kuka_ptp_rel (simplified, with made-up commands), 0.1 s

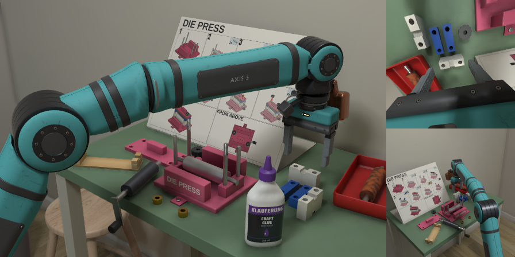R joints 42 27 60 0 93 -29, 699 -582 83, -1 0 -100, 24 97 0, 82. Camera -274 -767 578, 82 40 -41, 43 -90 -1

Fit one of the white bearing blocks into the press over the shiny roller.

PTP_REL {A1 -0.02, A2 0.06, A3 0.08, A4 -0.04, A5 -0.07, A6 0.21}
